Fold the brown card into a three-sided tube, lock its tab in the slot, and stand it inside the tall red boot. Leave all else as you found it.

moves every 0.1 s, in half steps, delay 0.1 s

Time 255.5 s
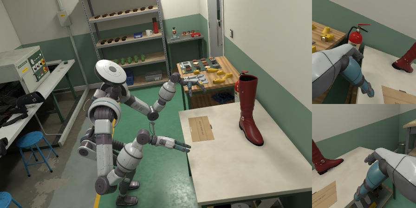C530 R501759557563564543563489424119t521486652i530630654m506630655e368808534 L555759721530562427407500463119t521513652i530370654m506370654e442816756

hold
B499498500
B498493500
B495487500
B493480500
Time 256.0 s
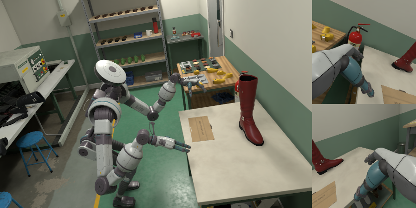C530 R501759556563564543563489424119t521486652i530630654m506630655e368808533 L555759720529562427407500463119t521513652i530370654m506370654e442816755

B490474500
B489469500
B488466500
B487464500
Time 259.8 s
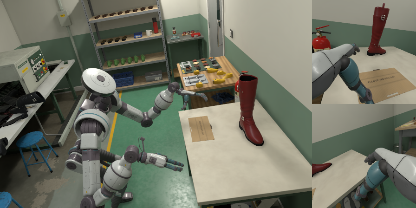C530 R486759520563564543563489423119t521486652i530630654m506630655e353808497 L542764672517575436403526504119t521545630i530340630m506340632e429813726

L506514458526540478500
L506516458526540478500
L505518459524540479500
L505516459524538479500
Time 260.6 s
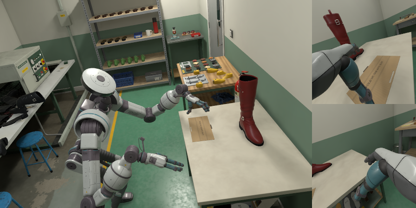C530 R486759520563564543563489423119t521486652i530630654m506630655e353808497 L544772656514590460436539566119t521545630i530340630m506340632e438803729

L503516458526540478500
L503518458526538478500
L505518456526538478500
L503518458524538479500
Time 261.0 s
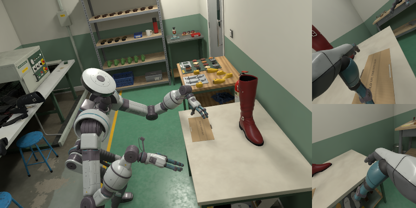C530 R486759520563564543563489423119t521486652i530630654m506630655e353808497 L545776647519594473464533587119t521545630i530340630m506340632e445797728

L503516458524540479500
L503516460524538479500
L503516463523534480500
L502514473517526486500
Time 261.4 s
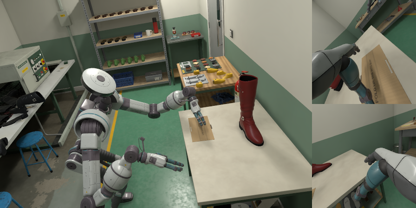C530 R486759520563564543563489423119t521486652i530630654m506630655e353808497 L546779639528594483494519598119t521545630i530340630m506340632e451791724

L500508480511518492500
hold
L500500497501502499500
hold
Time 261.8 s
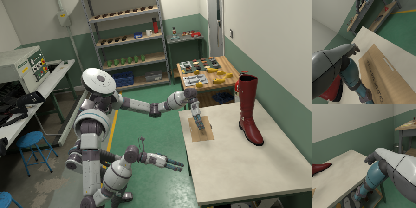C530 R486759520563564543563489424119t521486652i530630654m506630655e353808497 L546781636532594487506512599119t521545630i530340630m506340632e455788722

hold
R500506503490496498500t500501501i500499501m500498500 L501512499503498500500
R500512508477490494500t500504501i500495501m500495500 L501526499506498500500
R500518517465482490500t500505501 L501544496508498500500
R498522521455478488500t500507501i500496500m500495500 L503554494508498500500
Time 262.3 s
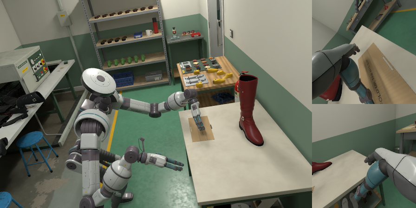C530 R486760521563566540566482427119t521487652i530627654m506628654e351808497 L546783636532594489505510599119t521545630i530340630m506340632e454789722

R498524524449476488500i500501499m500495500 L501558493508496500500
R497526523449474485500i500504498m500495500 L500552494510496499500
R497526523449474485500i500505498 L499534496
R496528524449476485500t500501500i500505498 L496516499503496500500
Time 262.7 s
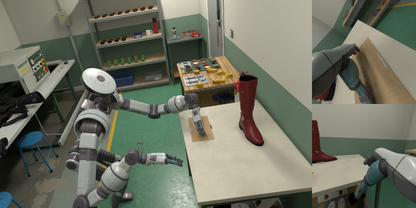C530 R486765525563573527573454450106t521494653i530618657m506622654e341805495 L546794635532595496503504600119t521545629i530340630m506340632e452792722

R497530525449478485500i500505498 L484512504499486501500
R496530524451480484500i500510497 L470512507500474503500t504499501
R493530524451480484500t500503501i500505499m500498500 L453510512499466504500
R493530524452482483500t500501500i501508498m500499500 L443510516497462506500t507500500i501502502
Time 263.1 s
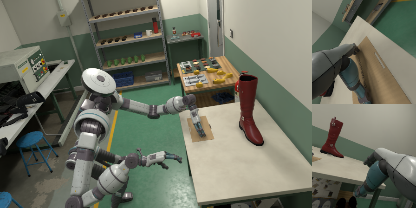C530 R485771529568572510573434483104t522495653i529619657m506620654e331801494 L543795636532595501494501600119t517545629i529339629m506340632e450793723

R494530523451482481500i500502499m500501500 L439510512497458506500t508499500
R496532524451484481500i500500499m500501500 L443510499496458507500t509499501i501503503e462540501
R494532523449484480500 L462510470497464508500t509499501i501503503
R494534523451484478500i500497499 L485512442494468508500t509500501
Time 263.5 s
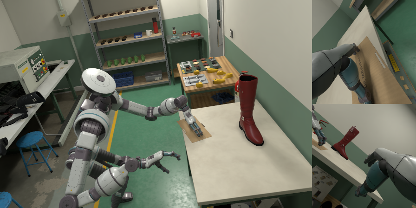C530 R484776533577563494563424518105t522496653i530623655m506620654e323798494 L532795638527596508467501594119t518545630i530339629m506340632e443800726

R496536521451486478500 L508512422494472508500t508499501
R497536520452486477500 L521512413494476508500i501503502
R498536521451486475500 L528514408494476508500
R498536521451488473500 L526514407493476507500t504498501
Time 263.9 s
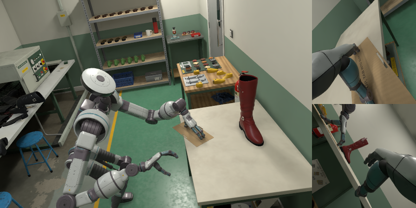C530 R483782538588545482547428551103t522496653i530620654m506620654e317798497 L531795624519598510450501586119t523546629i530340631m506340632e447802714

R498538518451488473500 L524514407493474507500t503498501e530478445
R498536518452488474500 L524514407493474507500t502497501e544452476
R501536518452488474500 L523514410493472507500t502497502e548442483
R504536518452488474500 L522514411490472507500t501497502i501502501e534464458
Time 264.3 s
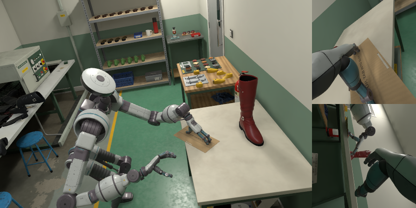C530 R482788541596519478529444578103t522496653i530620654m506620654e314803504 L535795605512599509436501576119t524546629i530340631m505339631e455795701

R506536514451488473500 L521514410489470508500t501497502m501501500e518486429
R506536514451488473500 L518514407489466508500
R507536516452488474500 L516514405490464507500t501497502
R510534516452488474500 L514514408491462506500m500502502
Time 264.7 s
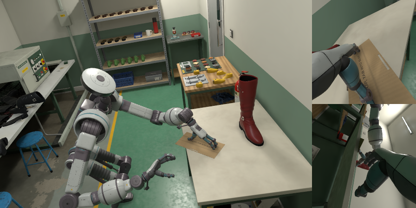C530 R483794546598491484513471595104t522496653i530620654m506620654e315808509 L539795587504600504421501561119t523545629i531341631m506338630e461789689

R513532513454488476500 L511516414494460503500t501496502e504486418
R511530511458490477500 L508516417499458501500i500501500e515466435
R508522509470492484500 L506516424500458500500m500503503e526448447
R506514503483496491500 L505516428500458500500i499500500m500504503e526440449
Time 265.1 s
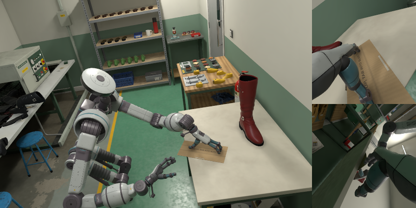C530 R484800549595470498503502600104t522496653i530620654m506620654e319812511 L541795570501600500407501537119t521545630i531342631m506338630e462785672

L501516435500458500500t503497502e523438449
L498516441500460500500i499499500m501505504e519440448
L498514452500466500500i500499500m502506504e515448455
L498514463499474499500t504497502e510458468
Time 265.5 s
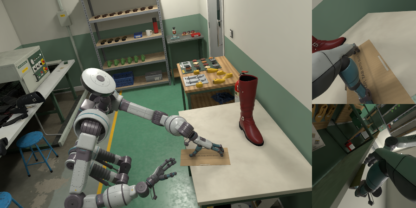C530 R485801550594465502501510600104t522496653i530620654m506620654e320812511 L541795556501600500400501510119t520545630i530341631m505337630e468772661

R503502500 L496506479500484489500m502507504e511468494
L494496491500492477500e517470520
L494488497500498466500t505497502m500502501e522464537
L493484499500498458500t506497502m499497498e525454540
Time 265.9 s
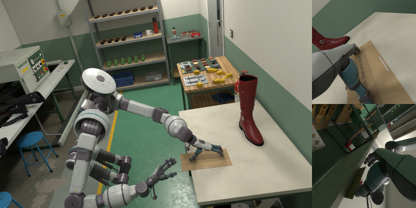C530 R485801550594466502501510600104t522496653i530620654m506620654e320812511 L541793552507600501400507498119t519544630i530340631m507343634e471763659

L493488499502498459500e522452531
L497496497502498467500t506497502m499497498e515458519
L500508497500498480500
Lt507498502
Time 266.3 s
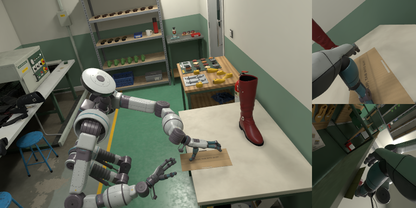C530 R485801550594466502501510600104t522496653i530620654m506620654e320812511 L540788552529596501404529498119t520544630i530340631m506341632e476752665

hold
hold
L503516497
hold
